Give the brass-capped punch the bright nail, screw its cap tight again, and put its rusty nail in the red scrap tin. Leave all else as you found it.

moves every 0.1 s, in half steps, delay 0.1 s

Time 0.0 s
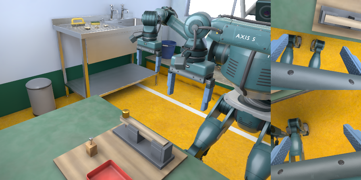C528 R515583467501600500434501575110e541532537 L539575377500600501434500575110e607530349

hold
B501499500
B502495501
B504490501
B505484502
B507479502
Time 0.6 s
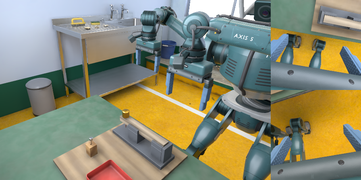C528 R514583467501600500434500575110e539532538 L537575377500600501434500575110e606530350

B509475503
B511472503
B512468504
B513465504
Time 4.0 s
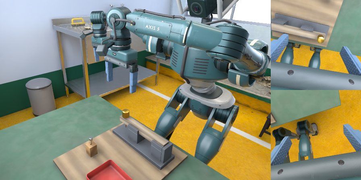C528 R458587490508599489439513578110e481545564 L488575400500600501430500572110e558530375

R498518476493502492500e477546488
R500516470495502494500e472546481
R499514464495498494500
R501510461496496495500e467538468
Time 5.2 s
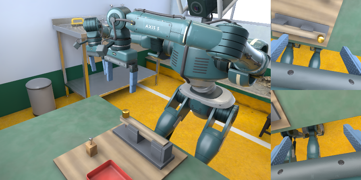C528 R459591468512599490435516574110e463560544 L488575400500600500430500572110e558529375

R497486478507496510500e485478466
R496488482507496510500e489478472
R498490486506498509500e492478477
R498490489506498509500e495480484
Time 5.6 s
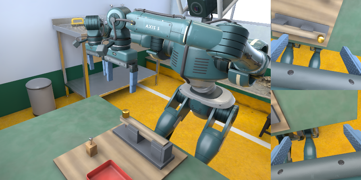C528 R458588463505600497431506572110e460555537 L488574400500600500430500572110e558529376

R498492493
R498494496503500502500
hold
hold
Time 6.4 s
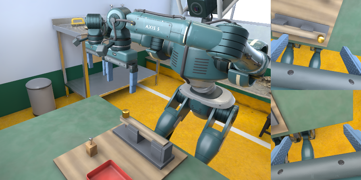C528 R457586461500600500431500572110e459553534 L488576401500600500433500574110e558530375

L507544530500532500490
L509548532500536500500
L507548530500536500493
L507548530500534500500
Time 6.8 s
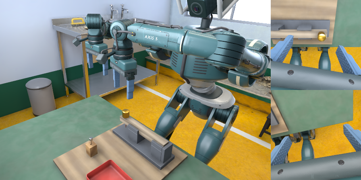C528 R457586461500600500431500572110e459553534 L490585407500600500452500588091e557534374

L507546530500534500496
L508542526500532500500
L504534521500532500500
L503520512500556500500e494510501
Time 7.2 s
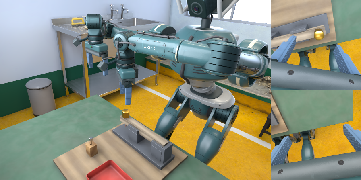C528 R457586461500600500431500572110e459553534 L491595413500600500475500597080e555540374

L501508506500584500500e498508499
L500502500500600500500e500510497
L500500500500604500500
L500498500500604500500
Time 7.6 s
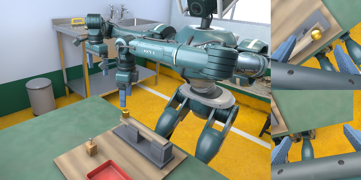C528 R457586461500600500431500572110e459553534 L492597415500600500528500596080e554542373

L500500500498604499500e498510499
L500500500498602499500
L500500500500604500500
L500500500500604500500e498508499
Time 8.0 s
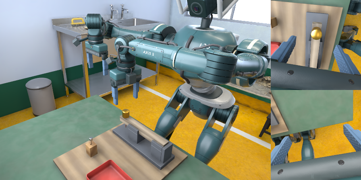C528 R457586461500600500431500572110e459552534 L492597415500600500586500551080e554545373

L500500500500604500500
L500500500500604500500
L500500500500604500500e497508500
L500500500500602500500
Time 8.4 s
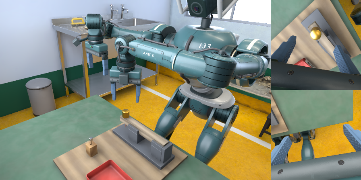C528 R457586461500600500431500572110e459552534 L492597415500600500597500477080e554547373

L500500500500604500500
L500500500500604500500e497508500
L500500500498604499500
L500500500500604500500
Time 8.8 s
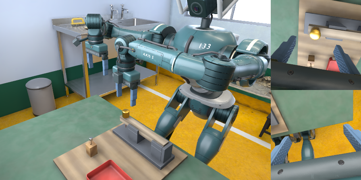C528 R457586461500600500431500572110e459552534 L492597415500600500555500417080e553549372

L500500500500598500500e501504498
L500500500500562500500
hold
hold
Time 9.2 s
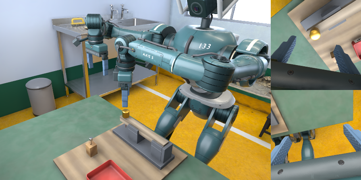C528 R457586461500600500431500572110e459552534 L492597415500600500495500400080e553550373

hold
hold
L500522500500498500484
L499546502500496500462
L497568500500494500500
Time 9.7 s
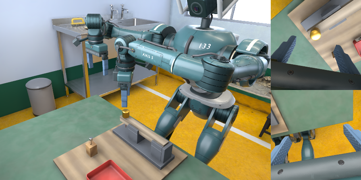C528 R457586462500600500431500572110e459552534 L492599415500600500494500400078e553551372

L497574500500492500500
L500562500
L500542500
L500520500
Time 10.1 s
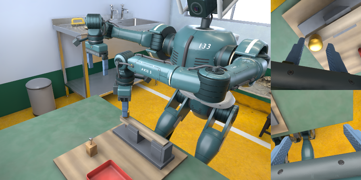C528 R457586461500600500431500572110e459552534 L491613415500600500498500400042e553558372

hold
hold
L500500500
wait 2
L500500500500500500460
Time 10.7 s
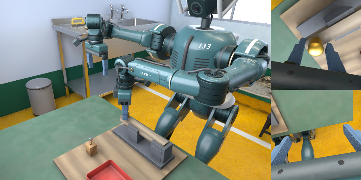C528 R457586461500600500431500572110e459552534 L491615415500600500498500400042e553560372

L500500500500500500460
L500500500500500500464
hold
hold
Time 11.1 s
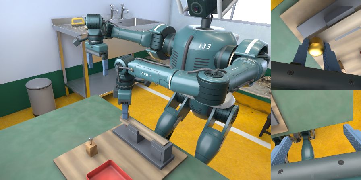C528 R457586461500600500431500572110e459552534 L491615415500600500498500400030e553560372

hold
L500500500500476500500e499490502
L500500500500434500500
L500500500500402500500
L500500500500390500500
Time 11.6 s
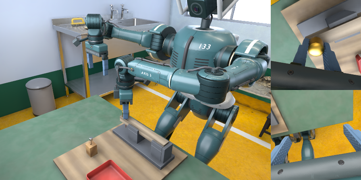C528 R457586462500600500431500572110e459553534 L491615415500600500519500402029e553559372

L500500500499390502500
L500500500499390502500e500494500
L499500502502390501500
L499500502502390501500
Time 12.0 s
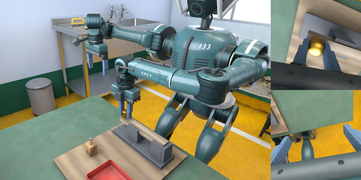C528 R457586461500600500431500572110e459553534 L492615415500600499584500445029e553559372

L500500500500388500500
L500500500500388500500e499492502
L500500500500388500500
L500500500499390502500
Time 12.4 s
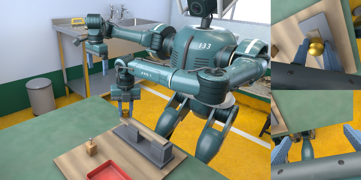C528 R457586461500600500431500572110e459552534 L492615415501600500598499522029e553558372

L500500500499390502500
L498500499499390502500
L498500499500388500500e499494502
L498500499499388502500
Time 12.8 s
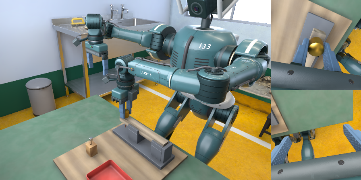C528 R457586461500600500431500572110e459553534 L492615415501600500552500585029e553559372

L498500499499388502500
L498500499499390502500
L497500498499390502500e500496500
L498500496499390502500
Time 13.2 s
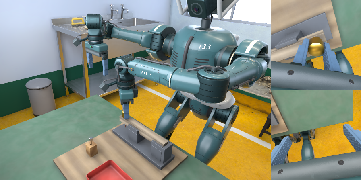C528 R457586462500600500431500572110e459553534 L492615416501600500474500597029e552558372

L498500496499388502500
L498500496499388502500e500496500
L498500496499388502500
L498500496499388502500e500494500
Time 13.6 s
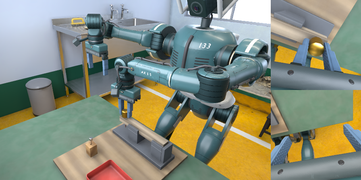C528 R457586462500600500431500572110e459552534 L492615416500600500413500549029e552557372

L501500496499388502500
L501500496499390502500e500492500
L501500496500414500510
L500500497500456500507
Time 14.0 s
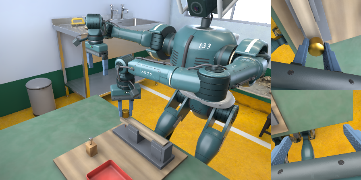C528 R457586461500600500431500572110e459552534 L491615416500600501404500471029e553557372

L500500497500486500500
L500500500
hold
hold
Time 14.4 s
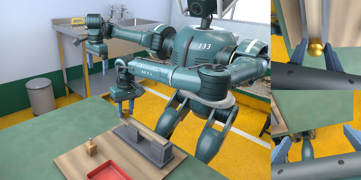C528 R457586461500600500431500572110e459553534 L491615415500600501412500452036e553556372

L500500500500548500500
L500500500500594500500
L500500500500614500500e500500500
L500500500500614500500
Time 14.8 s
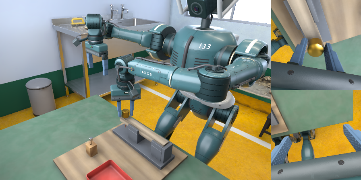C528 R457586461500600500431500572110e459553534 L491615415500600501400500493036e553557372

L500500500500614500500
L500500500500614500500
L500500500500614500500e499496502
L500500500498616499500
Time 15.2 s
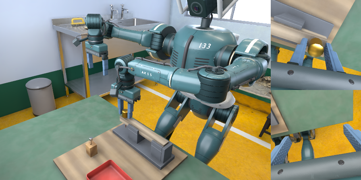C528 R457586461500600500431500572110e459552534 L491615415500600501428499569036e553558372

L500500500498616499500
L500500500500614500500
L500500500500614500500e501502498
L500500500500616500500
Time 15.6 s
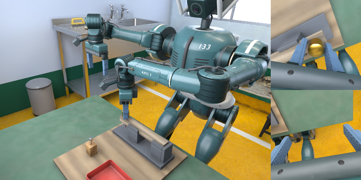C528 R457586461500600500431500572110e459553534 L491615415500600500503500600036e553558372

L499500502500614500500
L500502500500614500500e500502500
L500500500500614500500
L500500500500616500500
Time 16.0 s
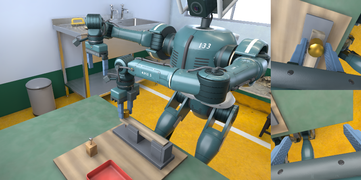C528 R457586461500600500431500572110e459552534 L491615415500600501576500565036e553558372

L500498500500614500500e500500500
L500500500498614499500
L500500500498614499500
L500502500500614500500e499496502
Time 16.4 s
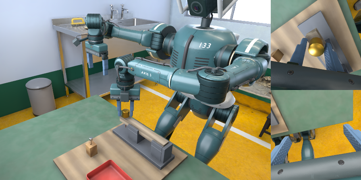C528 R457586461500600500431500572110e459552534 L491615415501600500599499488036e553559372

L500500500500614500500
L500498500500616500500
L500498500500616500500
L500500500500614500500e500498500
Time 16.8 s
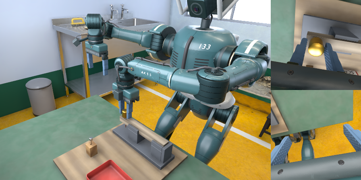C528 R457586461500600500431500572110e459553534 L491615415500600500558500419036e552559372

L500500500500616500500
L500500500500608500500
L500502500500568500500
L500500500500526500500
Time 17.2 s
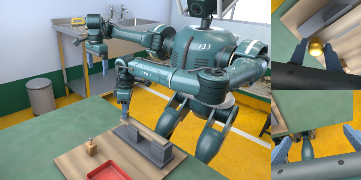C528 R457586461500600500431500572110e459553534 L491615415500600500484500401036e553559372

L500500500
L500500500500500500464
hold
hold
